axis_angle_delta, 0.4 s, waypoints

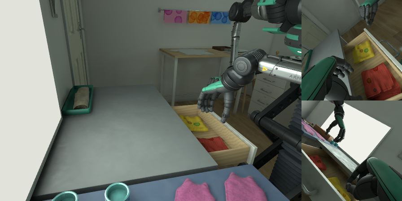R 225 -302 758, 57 30 -76, 66 38 65, 0, tips 15 40 124, 17 55 125, 6 44 72, -10 40 64, -21 39 58. L 382 -38 812, 0 0 -100, -7 100 0, 60, tips 15 -10 124, 21 -84 125, 4 -84 125, -12 -85 122, -28 -87 109. Base. Camera 731 447 1089, -22 -89 -39, -97 23 2

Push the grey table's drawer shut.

right position: -1.4 1.0 -3.0; rotation: 0.31 -0.63 -0.71 13.2; gripper: 0.1; thumb: 0.0 0.4 0.1; index: 0.0 -0.1 0.1; middle: 0.0 0.0 0.2; ring: 0.0 0.0 0.2; little: 0.0 0.0 0.2
left position: 0.0 0.0 -0.1; rotation: 0.25 0.94 -0.22 0.1; gripper: 6.0; thumb: 0.0 0.1 0.0; index: 0.0 0.0 0.0; middle: 0.0 0.0 0.0; ring: 0.0 0.0 0.0
base: 0.0 0.0 0.0
